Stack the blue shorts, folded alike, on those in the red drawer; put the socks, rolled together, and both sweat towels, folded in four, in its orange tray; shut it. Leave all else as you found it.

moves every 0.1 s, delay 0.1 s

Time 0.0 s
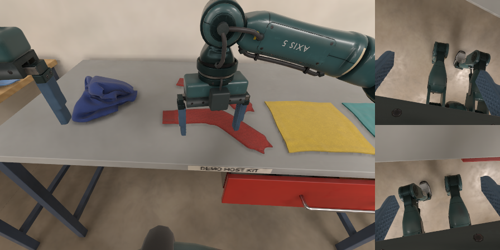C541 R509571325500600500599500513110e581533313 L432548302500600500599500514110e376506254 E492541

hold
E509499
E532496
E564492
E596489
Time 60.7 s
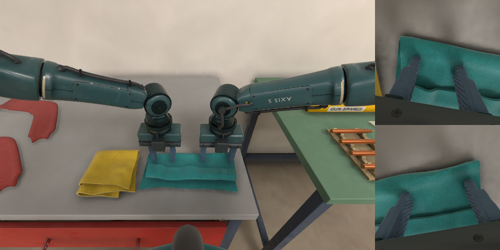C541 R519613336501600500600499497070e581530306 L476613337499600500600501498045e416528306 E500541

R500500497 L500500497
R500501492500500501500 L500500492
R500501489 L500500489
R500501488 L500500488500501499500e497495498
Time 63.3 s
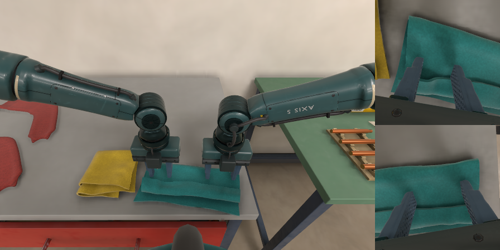C541 R520610321500600501600500495058e587526303 L476610324500600500600500495039e412523304 E500541

R510499510500504500500 L495499520500503500500e501500500
R509501509500503500500 L496501518500503500500
R507507506 L498507512
R503513503 L499513506
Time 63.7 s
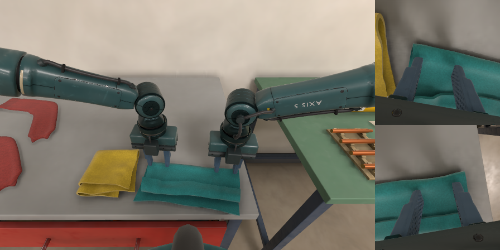C541 R524610325500600500600500490040e590527301 L474610331499600499600500491040e412524304 E500541

R501510501 L499510502
hold
hold
hold
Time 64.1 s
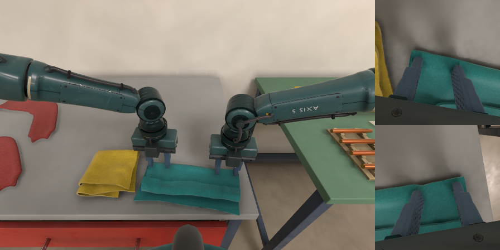C541 R525613325500600501600500490040e589528302 L473613332499600499600501491040e413526304 E500541

R500501500
R500503500 L500503500
R500504500 L500505500
L500505500
R500502500 L500504500
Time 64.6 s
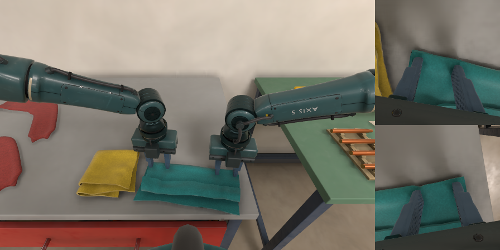C541 R525614325500600501600500490040e589529302 L474614332499600500600501491040e413527305 E500541

hold
R500503500
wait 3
R500503500
hold
hold
R499502500500500500490 L501504500500501500490
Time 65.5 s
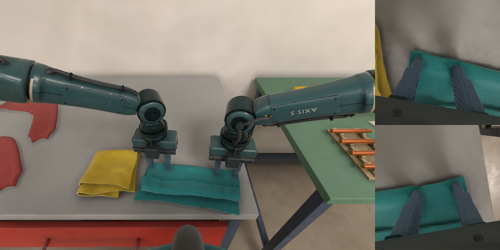C541 R524614325500600501600500490040e589529302 L474614332499600500600501491040e413527305 E500541

R496503500500500500490 L504504500500501500490
R494503500500500500490 L506503499500500500490
R496502501499500500490 L504503499500500500490
hold
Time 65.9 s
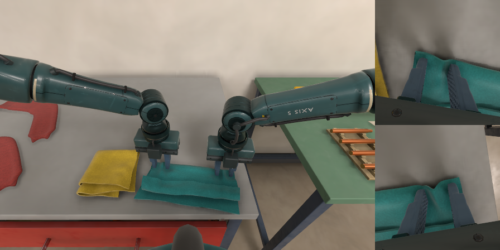C541 R523614325500600501600500490021e588529303 L475614332499600500600501490021e414527305 E500541

R500503500
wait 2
R499503500500501500490 L501504499499499500490
R495503501500501500490 L505504499499499500490
R495503501500500500494 L505504499500500500493
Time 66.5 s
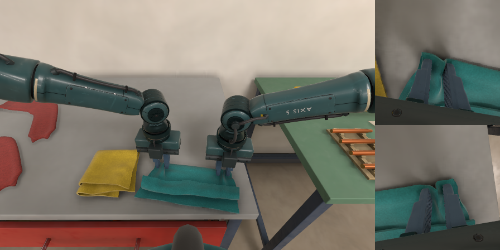C541 R522614326499600501599501490012e587529304 L476614332500600500600500491013e415527306 E500541

R497503500500500500494 L503504499500500500494
L501503499499500500495
L501503499499500500495
L500504499500500500495
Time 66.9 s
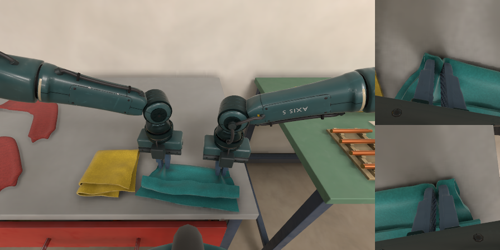C541 R521614326500600501599500489006e586529304 L477614332499600500600501491009e416527306 E500541

R500503500
hold
hold
R500486501494498500500 L500487497494499500500
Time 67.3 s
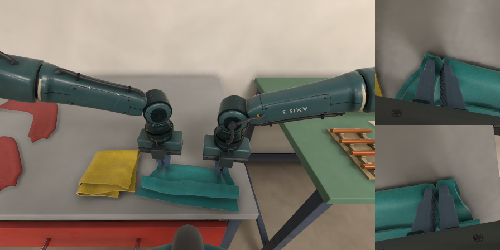C541 R521614326500600501599500489006e586529304 L477614332499600501600501491009e416527306 E500541

R499470501489496500500 L499470495488498500500
R498462499489496501500 L497462494488498500500
R498461497489496501500 L497461491490497501500e496484495
R498463495491496500500 L496463487491496501500e495483494
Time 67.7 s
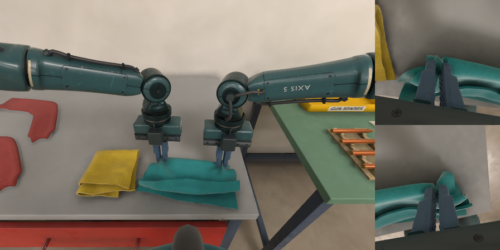C541 R520599325499599484600500495006e586525303 L476599328500599485600499495008e414522304 E500541

R497464493492496500500 L496464485492496501500e493484493
R497464492493496500500 L496464484493497501500e492485492
R497464492495497500500 L497463485494497500500e494485492
R498463492497498500500 L497463489e495484492
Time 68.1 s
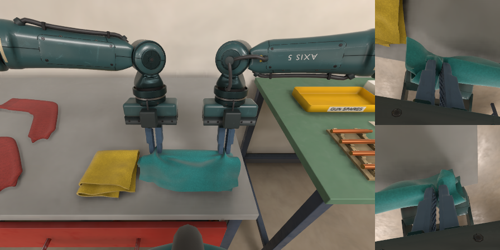C541 R519583322500597475600500500006e585519302 L475583322501597474600499500008e411515300 E500541

R499466493 L498466492
R500479497 L499479495
R500494499
L499500500499500501500
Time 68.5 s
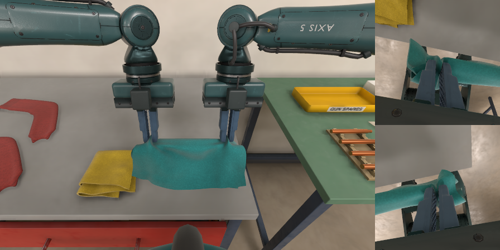C541 R518573320500596474600500501006e585515300 L474573319501596474600499500008e409512298 E500541

L500501500
L500501500
hold
hold
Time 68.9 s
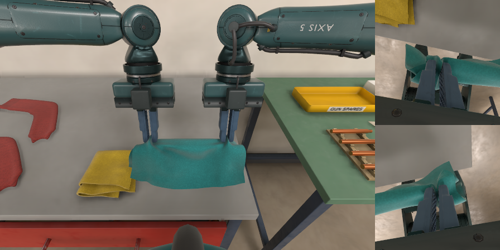C541 R518573320500596473600500501006e585515300 L474573319501596473600500500008e410512298 E500541

hold
R501500501
hold
L499500501
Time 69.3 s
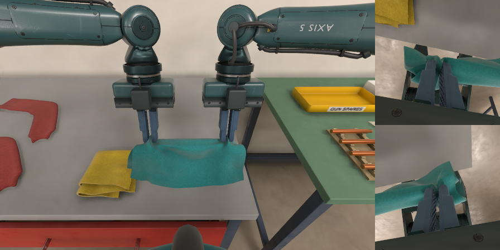C541 R518573320500596473600500501006e585515300 L474573319501596473600499500008e410512298 E500541

hold
hold
hold
hold
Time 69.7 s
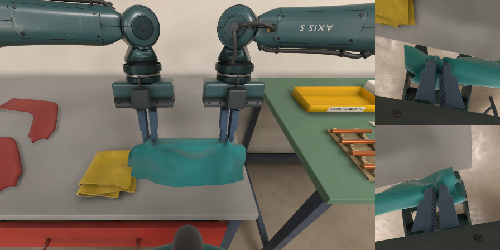C541 R518573320500596473600500501006e585516300 L474573320501596473600499500008e410512298 E500541

R502511503501500500500 L502510503501500500500
R504521506502500500500 L504521507502499501500
R504525508502500500500 L504524510502499501500
R503524509502500500500e499508503 L502523510503500500500
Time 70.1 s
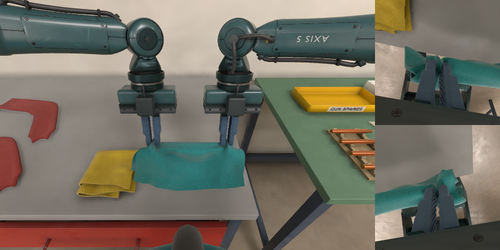C541 R520581322500597476600500501006e585519301 L476581322500597475600500501008e411515301 E500541

R501523510503500500500e497505503 L500523510504500500500
R500522511504500500500 L500523511504500500500
R500522512505500500500 L500522512504500500500
R500523512505500500500 L500523512505499500500e504506503
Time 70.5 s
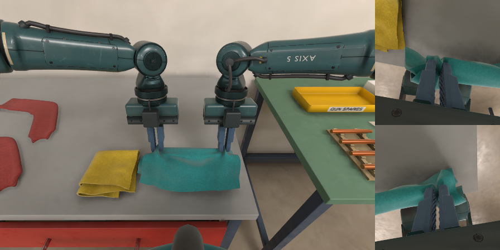C541 R520591327500598481600500500006e584522303 L476591327500598481600500500008e412520303 E500541

R500523513505500500500 L500523512505499500500
R500522513505500500500 L500522513505500500500
R500521513506500500500 L500522513506500500500
R500522514506500500500 L500521514506500500500
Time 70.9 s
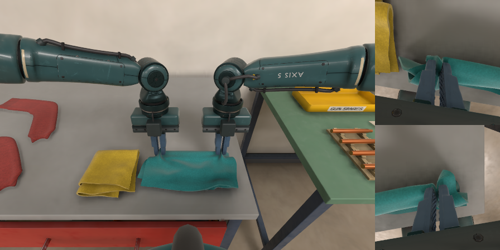C541 R520601333500599489600500500006e583526304 L476601333500599489600500501008e414523304 E500541

R500521514506499500500 L500521514506500500500
R500521514506499500500 L500521515506499500500
R500521515506500500500 L500521515505499500500e507507504
R500519515505500500500 L500519514505500500500
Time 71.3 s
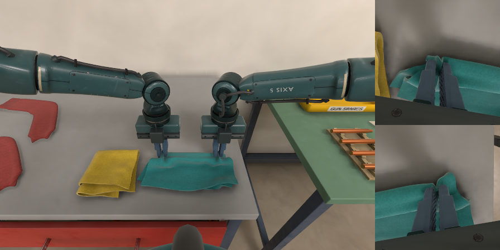C541 R520610339500600497600500501006e581531306 L475610339500600497600500501008e417527306 E500541

R500511509503500500500 L500512508
L500504503
hold
R500501501
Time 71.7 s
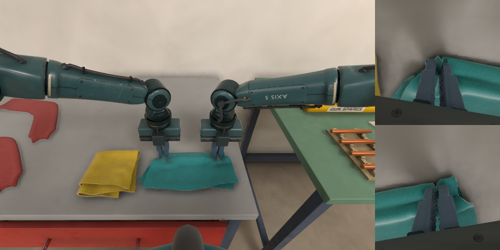C541 R520613342500600500600500500006e580533307 L476613342500600500600500500008e417529307 E500541

R501501501500500500540 L499502500500499500538
R504500501500500500540 L497501500
R506500501500500500540 L494501500
R505497501500501500534 L494499499501500501500
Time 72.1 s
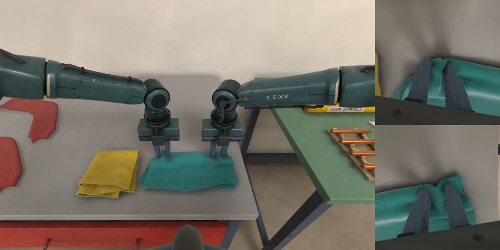C541 R521613342500600500600500500029e582533306 L474613342500600500600500501028e416529306 E500541

R504492500500503500500 L493493499
R502479498500507500500 L493481499
R500468496500510500500e503478495 L492469498
R499468494500513500500e504479494 L491466497
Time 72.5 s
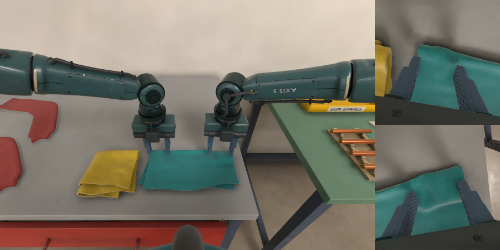C541 R522605341500600500600500491054e583527304 L471606341500600501600500501046e413524304 E500541

R500474493500515500500 L488467497
R498481494500516500500 L484472497
R495485494500517500500 L479475497e483485487
R492488493500517500500 L474477497
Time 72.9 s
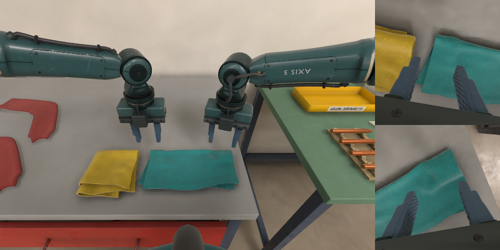C541 R521595338500600500594500466054e584522303 L464592340500600501600500501046e405517299 E500541

R491489493500517500500 L470478497
R489491492499518500500 L465479497
R487493492499518500500 L461481497
R485495491500518500500 L457483497
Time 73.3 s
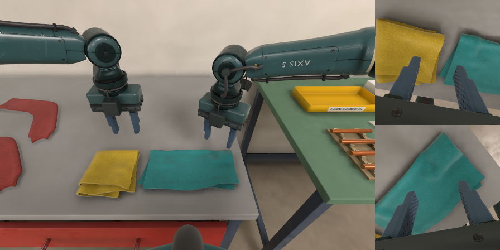C541 R516591335500600500582500442054e581518303 L449583338500600501600500501046e393515290 E500541

R486497491500516500500 L457486497e474499476
R491499495500510500500 L473492498
L492498499
hold
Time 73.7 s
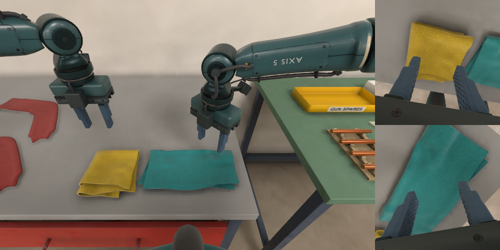C541 R512590332500600500571500430054e579517303 L437579337500600500600500501046e386515283 E500541

hold
hold
hold
R487501499500507500515 L495498498
R473502497500514500500e475495506 L490495496
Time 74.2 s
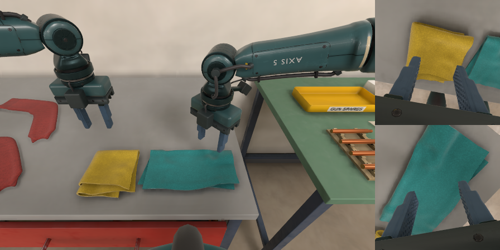C541 R510590332500600500568500427055e576517304 L436579336500600500600500501046e385515283 E500541

R468503496500516500500 L487494496
R470503498500516500500 L486495496
R470505498500516500500 L486495496
R470507497500516500500 L485494495
